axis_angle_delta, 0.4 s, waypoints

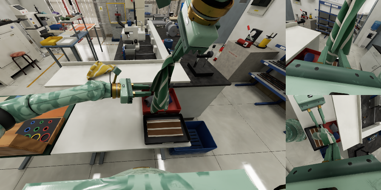R 402 -125 545, 42 8 -90, 91 -2 42, 2. L 417 -39 379, 14 -97 -20, -99 -15 1, 32. Base. Head -3 48. Camera 112 -4 687, 67 -3 -74, -5 -100 0

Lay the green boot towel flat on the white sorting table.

right position: 0.0 0.0 0.0; rotation: 0.28 -0.95 0.13 0.1; gripper: 0.0
left position: 0.3 -1.6 -0.2; rotation: 0.99 0.06 -0.11 0.1
head: -0.1 0.1
